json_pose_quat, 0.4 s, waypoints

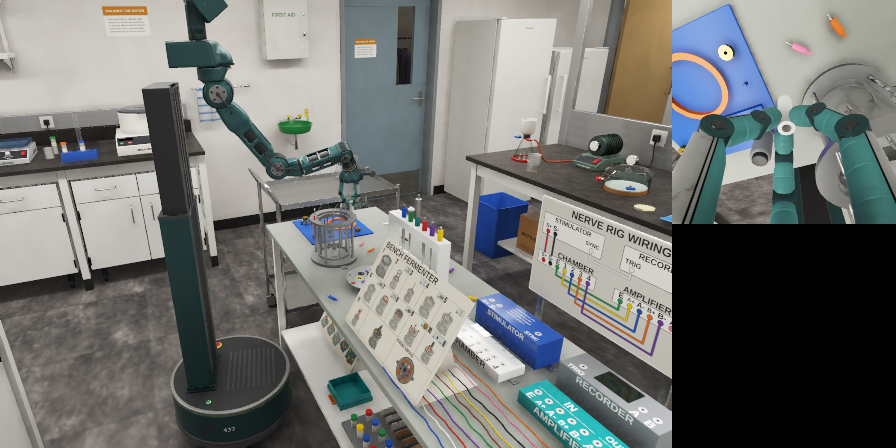R 574 75 194, 1 0 -100, -58 -81 -1, 10, tips 0 -12 151, 12 7 152, -12 7 152. Base. Camera 252 -1790 875, 12 92 -38, 99 -14 -2
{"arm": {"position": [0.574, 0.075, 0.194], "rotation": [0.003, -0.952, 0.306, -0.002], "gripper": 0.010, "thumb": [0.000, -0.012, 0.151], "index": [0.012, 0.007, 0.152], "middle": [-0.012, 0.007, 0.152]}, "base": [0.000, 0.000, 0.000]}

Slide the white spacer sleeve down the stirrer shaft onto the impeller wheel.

{"arm": {"position": [0.544, 0.009, 0.254], "rotation": [0.000, -0.952, 0.306, 0.001], "gripper": 0.000, "thumb": [0.000, 0.000, 0.145], "index": [-0.003, -0.001, 0.142], "middle": [0.003, -0.002, 0.143]}}
